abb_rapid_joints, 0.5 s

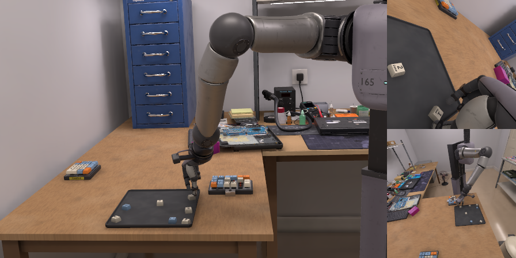R joints 99 6 -36 112 22 6 75, 263 -457 33, 0 0 -100, -35 -94 0, 19, tips 12 18 105, 13 61 105, 5 37 62, -8 34 55. Torso joints 806. Base. Camera 1040 461 464, -64 -74 -21, -75 66 -5
MoveAbsJ [99.1,5.8,-36.1,111.9,21.8,6.0,75.2], vmax, fine, tool0;
g_MoveTo 18.5;
Set_thumb [12.3,17.6,105.0];
Set_index [12.8,60.6,105.5];
Set_middle [5.2,36.8,62.2];
Set_ring [-8.1,34.0,55.3];
Set_torso [806.4];
Set_base [0.0,0.0,0.0];

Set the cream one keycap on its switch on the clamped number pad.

MoveAbsJ [96.8,6.3,-35.3,110.1,22.3,6.7,75.3], vmax, fine, tool0;
g_MoveTo 8.6;
Set_thumb [12.4,25.2,105.0];
Set_index [12.8,54.6,105.5];
Set_middle [5.2,36.9,62.4];
Set_ring [-8.1,34.0,55.4];
